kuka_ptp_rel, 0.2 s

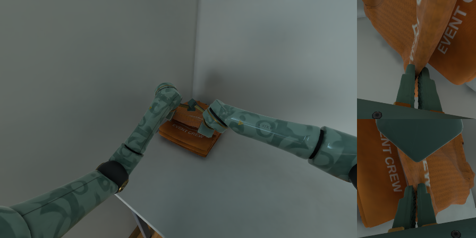R joints 100 4 -94 76 -152 70 162, 667 87 151, 68 27 -68, 73 -20 65, 5. L joints 59 10 -18 89 37 -112 -47, 704 244 153, 67 18 -72, -74 19 -64, 7. Torso joints 237. Base. Head 20 36. Camera 193 30 507, 76 28 -58, 34 -94 0

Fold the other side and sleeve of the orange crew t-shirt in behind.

R: PTP_REL {A1 1.29, A2 0.38, A3 1.03, A4 -1.16, A5 1.57, A6 -0.27, A7 -2.46}
R: GRIP(4.0)
L: PTP_REL {A1 2.58, A2 -0.89, A3 -0.04, A4 -1.75, A5 -0.03, A6 -0.02, A7 0.02}
L: GRIP(7.1)
